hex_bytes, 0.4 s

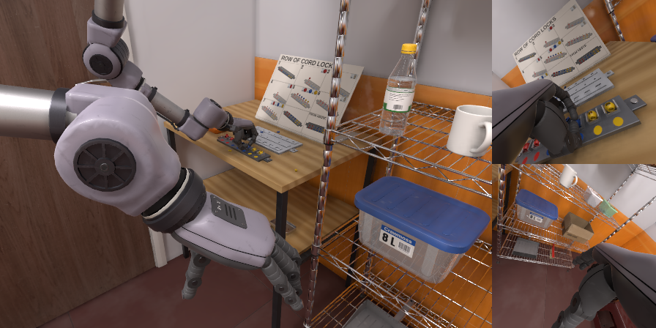R -12 303 278, 0 100 0, 98 0 17, 96, tips 15 -12 123, 26 105 124, 5 106 125, -16 106 122, -40 102 103. L 4 454 1026, 21 96 18, -63 27 -73, 0, tips 16 -37 107, 21 -52 109, 5 -44 69, -11 -40 61, -27 -38 55. Base. Camera 1273, 0 45 89, 100 1 0

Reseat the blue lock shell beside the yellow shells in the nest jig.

8008008008008008000008008008008008008008008008008008008008008008007FA7E07E46F17D5800FF28008008007FE8087F28007FF7E97FF7F37F78007F37FB800800800
